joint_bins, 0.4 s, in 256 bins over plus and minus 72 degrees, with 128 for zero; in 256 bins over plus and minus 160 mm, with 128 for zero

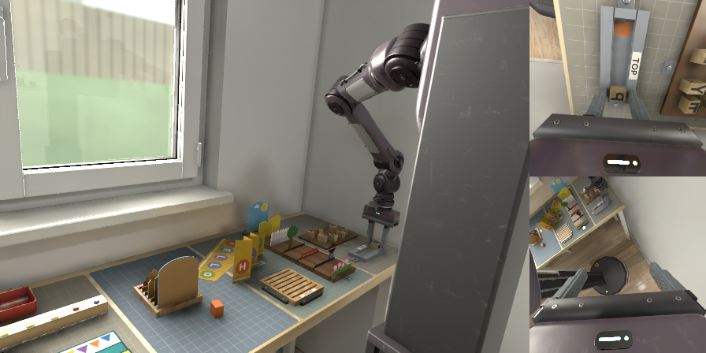R joints -12 129 26 133 -28 41 -72, 373 -113 470, 0 54 -84, 93 -31 -19, 110. L joints 54 65 -96 77 -49 -6 107, 399 447 32, 0 0 -100, -13 99 0, 39. Torso joints 868. Base. Camera -612 -185 486, 60 76 -23, 79 -60 9

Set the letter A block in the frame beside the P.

128 128 128 128 128 128 128 255 132 138 133 133 120 130 131 83 128 128 128 128
